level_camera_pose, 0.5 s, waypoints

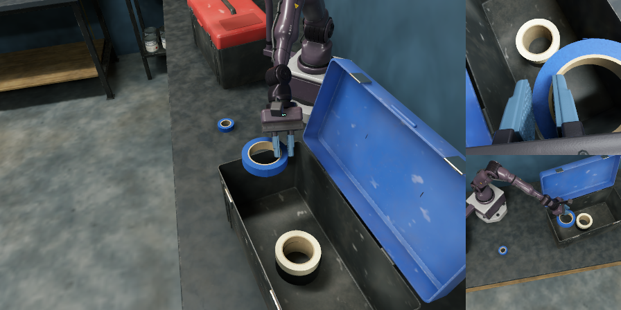R 74 616 619, 2 72 -70, -100 0 -3, 21. Camera 889, -6 70 71, 100 8 0
R518654405502572430400500497021

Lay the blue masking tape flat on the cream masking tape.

R531672378538571441416500445000
